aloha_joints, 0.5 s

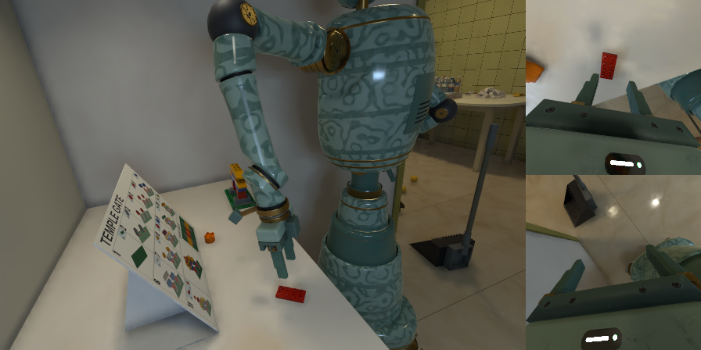R joints -44 9 0 117 134 111 113, 26 -334 732, -34 -30 -89, -62 78 -3, 110. L joints 7 104 -108 104 60 8 43, -70 560 838, -15 -7 -99, 38 -93 1, 50. Torso joints 396. Base. Camera -381 920 1240, 66 -65 -37, -72 -69 -8
[0.125, 1.809, -1.886, 1.819, 1.049, 0.139, 0.755, 0.46, -0.761, 0.151, -0.004, 2.047, 2.341, 1.930, 1.978, 1.00, 0.396, 0.000, 0.000, 0.000]

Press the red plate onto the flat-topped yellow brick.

[0.140, 1.706, -1.943, 1.703, 1.100, 0.184, 0.737, 0.46, -0.761, 0.151, -0.004, 2.046, 2.341, 1.930, 1.979, 1.00, 0.396, 0.000, 0.000, 0.000]
